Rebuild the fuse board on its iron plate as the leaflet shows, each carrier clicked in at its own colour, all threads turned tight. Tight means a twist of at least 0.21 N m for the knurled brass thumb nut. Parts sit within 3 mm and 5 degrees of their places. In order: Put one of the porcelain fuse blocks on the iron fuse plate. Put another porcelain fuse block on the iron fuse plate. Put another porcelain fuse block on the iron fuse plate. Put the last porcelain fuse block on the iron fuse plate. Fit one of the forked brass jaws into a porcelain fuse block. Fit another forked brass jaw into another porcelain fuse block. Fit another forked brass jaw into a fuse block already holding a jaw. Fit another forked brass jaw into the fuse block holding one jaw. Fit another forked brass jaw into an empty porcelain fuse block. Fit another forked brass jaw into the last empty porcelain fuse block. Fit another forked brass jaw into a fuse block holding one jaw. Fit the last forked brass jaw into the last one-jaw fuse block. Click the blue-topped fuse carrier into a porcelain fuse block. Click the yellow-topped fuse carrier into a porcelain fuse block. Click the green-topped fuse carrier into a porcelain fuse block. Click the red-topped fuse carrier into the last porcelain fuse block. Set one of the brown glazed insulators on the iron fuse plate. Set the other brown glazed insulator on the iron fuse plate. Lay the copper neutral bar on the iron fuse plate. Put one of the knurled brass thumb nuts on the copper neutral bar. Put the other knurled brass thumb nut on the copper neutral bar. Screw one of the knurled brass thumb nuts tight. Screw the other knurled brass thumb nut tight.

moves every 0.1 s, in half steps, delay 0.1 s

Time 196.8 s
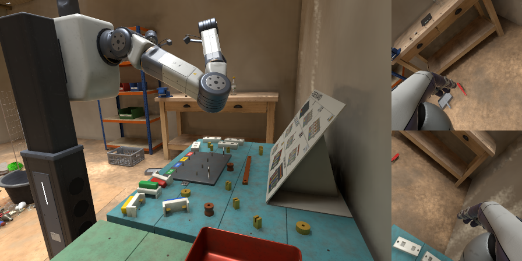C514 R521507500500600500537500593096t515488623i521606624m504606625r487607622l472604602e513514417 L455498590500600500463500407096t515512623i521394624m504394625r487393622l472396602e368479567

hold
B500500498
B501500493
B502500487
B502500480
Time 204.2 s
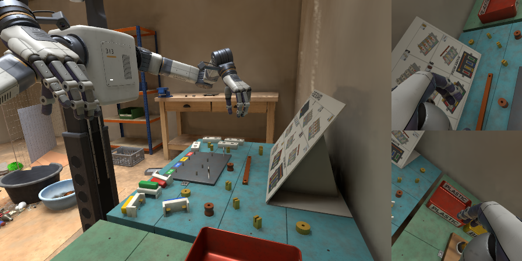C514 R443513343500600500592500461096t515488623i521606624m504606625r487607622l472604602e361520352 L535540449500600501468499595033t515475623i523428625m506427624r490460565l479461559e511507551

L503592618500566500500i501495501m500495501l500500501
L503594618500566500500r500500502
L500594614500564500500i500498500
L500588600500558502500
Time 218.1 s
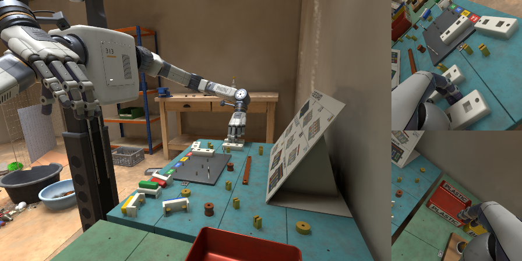C514 R444513342500600500592500461096t515488623i521606624m504606625r487607622l472604602e361520352 L545580500500600501544499590041t515482625i524425626m507426625r490460566l478461559e499511571

L500500500500500500500t500495500i500506500m500505500
Lt500495500i500506500m500505500
Lt500499500i500501500m499500500
Lt500493498i499503499m500502499r500500499l501500499
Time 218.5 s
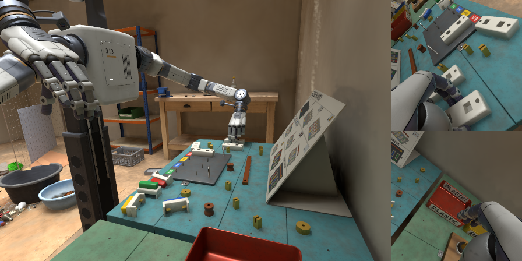C514 R443513342500600500592500461096t515488623i521606624m504606625r487607622l472604602e361520352 L545580500500600501543499590033t515478625i524430626m507430626r490460566l478461559e499511571

L500498502t501486497i499506498m500505498r500500497l501500497
L500486500t501482495i499509497m500508497
L498470496i499509498r500500497l501500497e502482508
L489446484t501483496i499510498m499509498r500500497l501500498e502476512
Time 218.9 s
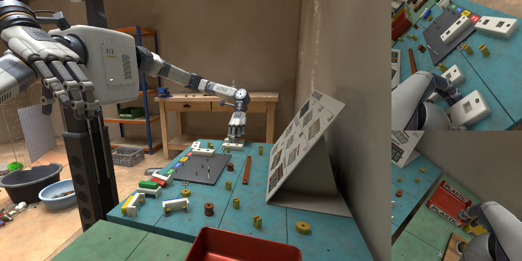C514 R444513343500600500592500461096t515488623i521606624m504606625r487607622l472604602e361520352 L545578500500600501543499590031t515476624i524431625m507430625r490460563l479461557e499510571

L475430471r500500497l500500498e503472514
L454434448498498500500t502483496r500500497l500500498
L437452426
L424474411500496502500m500508497r500499497l500499498
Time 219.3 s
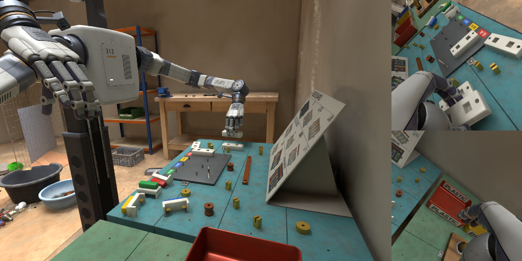C514 R444513343500600500592500461096t515488623i521606624m504606625r487607622l472604602e361520352 L538566492501600500543500591031t515477624i524431625m506431626r490460560l479461554e499506573

L418490401
L414498399500496500500
L414500399500496500500r499499499l500499499e520518457
L412502399498496500500
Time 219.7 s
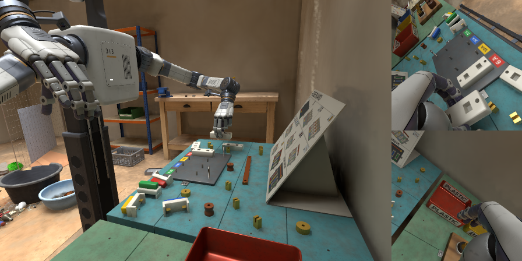C514 R444513342500600500592500461096t515488623i521606624m504606625r487607622l472604602e361520352 L521564472500600501540499592031t515477624i524431625m506431625r491459557l479460552e503510566

L416508401498496500500
L422522411r500499499l500499499
L433534423500496500500
L452534446
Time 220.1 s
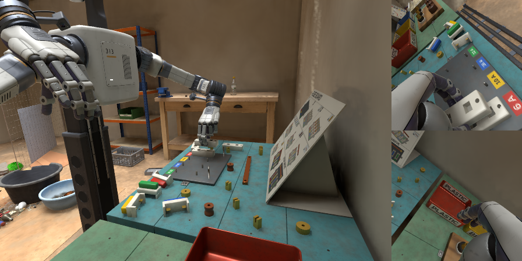C514 R444513342500600500592500461096t515488623i521606624m504606625r487607622l472604602e361520352 L503568451500600501538499593031t515477624i524431625m506431625r490458556l478458551e506517553

L471524467498498500500
L487512486
L496504496
hold
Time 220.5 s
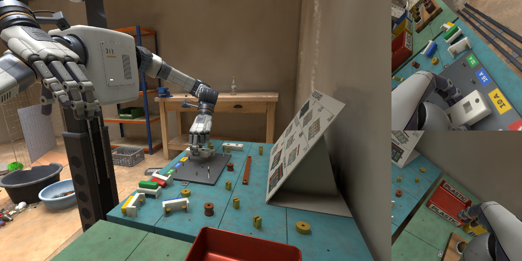C514 R444513343500600500592500461096t515488623i521606624m504606625r487607622l472604602e361520352 L499572447500600500537500593031t515477624i524431625m506431625r490458556l478458551e505520549

hold
L500502500
L500506498500500498500
L500512500
L500516500
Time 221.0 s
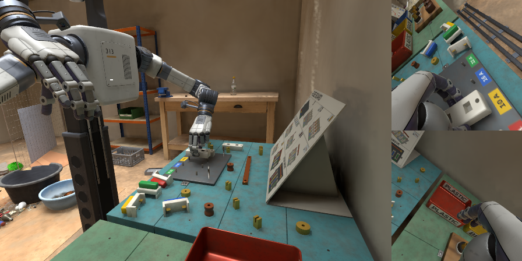C514 R444513342500600500592500461096t515488623i521606624m504606625r487607622l472604602e361520352 L499573447501600500537499593031t515477624i524431625m506431625r490458556l478458551e505521549

L500518500
L500518500
L500514500
L500508500
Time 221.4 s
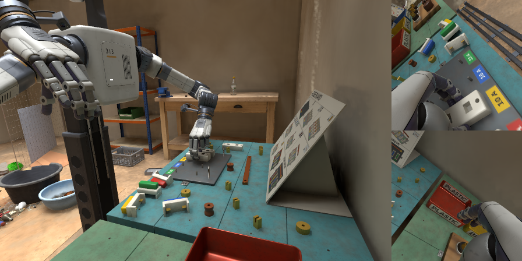C514 R444513342500600500592500461096t515488623i521606624m504606625r487607622l472604602e361520352 L499577447501600500537499593031t515477624i524431625m506431625r490458556l478458551e504522549

hold
L500500500
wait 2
L500500500500498500500t500491498i499505499m500504498
Lt500499500i500500501m500501500
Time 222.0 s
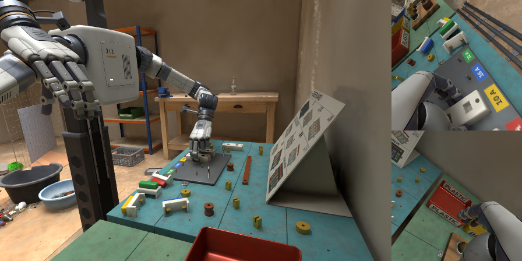C514 R444513342500600500592500461096t515488623i521606624m504606625r487607622l472604602e361520352 L499577447501600500537499593031t515477624i524431625m506431625r490458556l478458551e504523549

Lt500502500i500498500m500498500
Lt500504500i500496500m500496500
Lt500507500i500492499m500492500r500501502l500501501
L500498500m500494500r500503503l501502505
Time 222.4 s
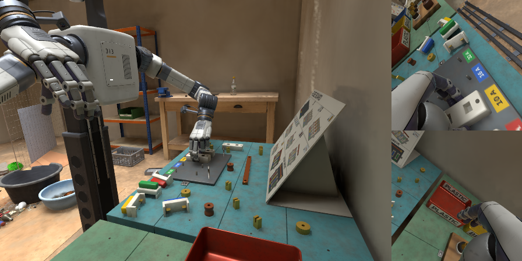C514 R444513342500600500592500461096t515488623i521606624m504606625r487607622l472604602e361520352 L499577447501600500536499593041t515482624i524426626m507426625r490458556l478458551e504523549

L500488500t500503500i500496500r500501506l500501503
L500474502500502500500r500501504l501501505
L500460506500506500500t500499500r500500503l500501504
L499456516500516498500i500501500r500500502
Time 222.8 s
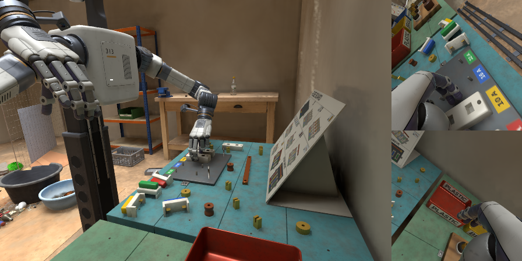C514 R444513342500600500592500461096t515488623i521606624m504606625r487607622l472604602e361520352 L499574447501600500537499593047t515485624i524422626m507422625r490460562l478460556e505521550

L498468538498536496500r500500502l500501502
L496486562496556492500r500500502
L495498582494574492500r500500502l501500501
L496500594492586492500r500500502e494472544
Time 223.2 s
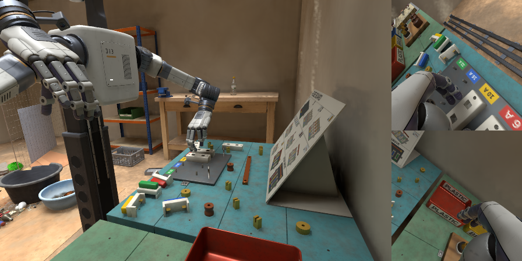C514 R444513342500600500592500461096t515488623i521606624m504606625r487607622l472604602e361520352 L499568456505600497562499578046t515484624i524423626m506422625r490460564l478461559e505516556

L496502600490592492500e494472542
L498502600488592494500
L498508594488586496500
L499512586490578498500
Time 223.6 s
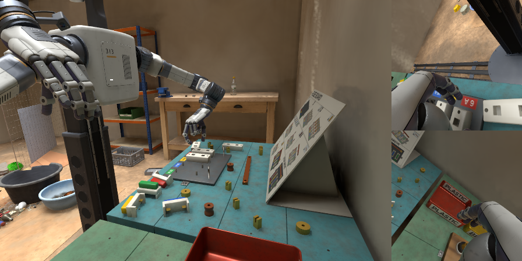C514 R444513342500600500592500461096t515488623i521606624m504606625r487607622l472604602e361520352 L498568476505599485596499526046t515484624i524423626m506422625r490460566l479461559e503511564

L499520566494560500500
L500522542496540502500
L501516522
L500506508500506500500
